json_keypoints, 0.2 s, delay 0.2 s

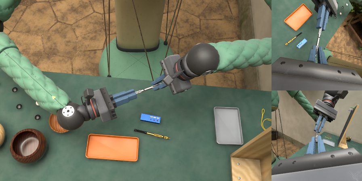R 595 -63 979, -34 94 2, 86 31 41, 8. L 568 18 991, -4 -54 -84, -91 -33 26, 8. Camera 987 -82 1840, -43 3 -90, 3 100 2
{"right": {"points": [636.2, -176.1, 977.1, 582.9, -67.8, 973.6, 607.2, -59.1, 985.1]}, "left": {"points": [572.7, 83.0, 1091.2, 555.6, 13.1, 994.2, 580.8, 22.4, 987.1]}}

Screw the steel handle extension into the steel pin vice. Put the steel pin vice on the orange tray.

{"right": {"points": [635.4, -175.9, 977.1, 583.3, -67.2, 985.4, 605.4, -59.0, 972.4]}, "left": {"points": [572.6, 83.0, 1091.4, 559.0, 14.3, 993.4, 577.2, 20.9, 988.3]}}
